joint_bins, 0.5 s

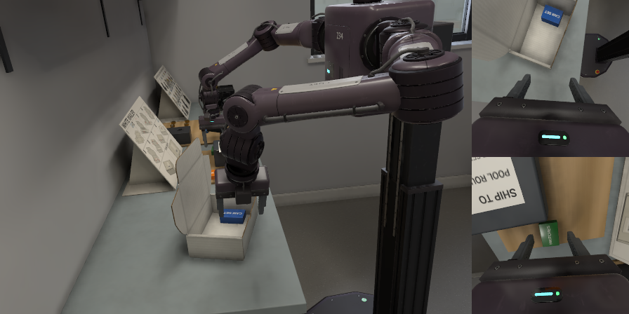R joints 90 67 -123 68 -59 12 15, 453 -544 912, 0 0 -100, 98 -18 0, 68. L joints 85 69 -94 106 -66 15 34, 456 242 1031, 2 -41 -91, -100 6 -5, 80. Torso joints 847. Base. Camera 542 1005 1476, -10 -92 -38, -99 14 -8

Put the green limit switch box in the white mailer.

111 121 132 118 140 130 129 158 128 128 128 128 128 128 128 185 128 128 128 128
